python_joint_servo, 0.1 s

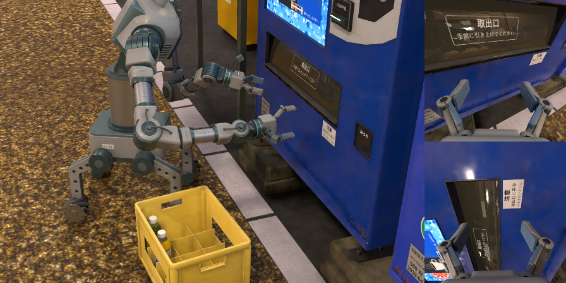R joints 45 54 -25 102 0 4 -37, 698 -298 591, 89 46 0, 0 1 -100, 96. L joints 37 -10 -48 118 -55 -69 38, 572 -43 608, 97 2 -25, 3 -100 0, 96. Torso joints 8. Base. Camera 648 -2217 1561, -11 87 -48, 99 12 -1
right.servo_j([0.788, 0.943, -0.438, 1.777, 0.002, 0.065, -0.639])
right.gripper.move(0.096)
left.servo_j([0.645, -0.182, -0.846, 2.064, -0.963, -1.199, 0.671])
left.gripper.move(0.096)
torso.move(0.008)
base.move(0.000, 0.000, 0.000)

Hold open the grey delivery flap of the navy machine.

right.servo_j([0.786, 0.941, -0.440, 1.773, 0.007, 0.067, -0.644])
left.servo_j([0.643, -0.181, -0.847, 2.061, -0.964, -1.197, 0.675])
